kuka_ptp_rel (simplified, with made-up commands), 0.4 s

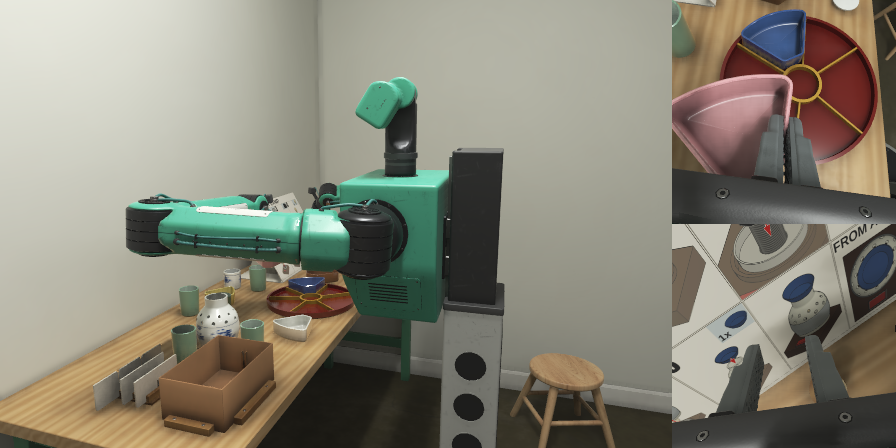R joints 100 94 -105 107 -122 57 52, 549 -650 140, 56 -30 -77, -47 -88 0, 36. L joints 94 16 -93 111 -86 46 -3, 438 -167 186, -8 -65 -76, -99 11 0, 3. Torso joints 581. Base. Camera -166 1120 559, 31 -93 -20, -95 -32 -1

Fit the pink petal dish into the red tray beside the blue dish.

R: PTP_REL {A1 0.01, A2 0.01, A3 0.01, A4 0.05, A5 -0.03, A6 0.03, A7 0.03}
L: PTP_REL {A1 -4.07, A2 -10.47, A3 3.00, A4 -8.61, A5 8.65, A6 5.39, A7 -18.48}
L: GRIP(0.4)
